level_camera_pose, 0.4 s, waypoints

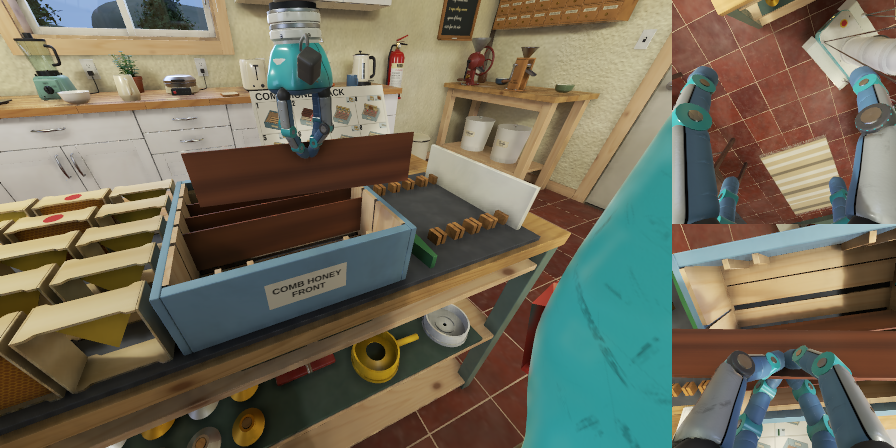R -42 118 369, 4 100 0, -85 3 52, 1, tips 0 -6 122, 7 0 122, 0 8 122, -7 0 123. L -415 -93 -161, 0 100 0, 70 0 72, 126, tips 0 73 123, 73 0 123, 0 -73 123, -73 0 123. Base. Head -46 34. Camera 354, 0 56 83, 100 0 0
R490529342504600500415503552001t500500500i500500500m500500500r500500500 L396477210500600500570500572126t500500500i500500500m500500500r500500500 B500500500 E500500

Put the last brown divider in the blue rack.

R481532336504600501408504538000t500524482i467498469m500469473r534498470
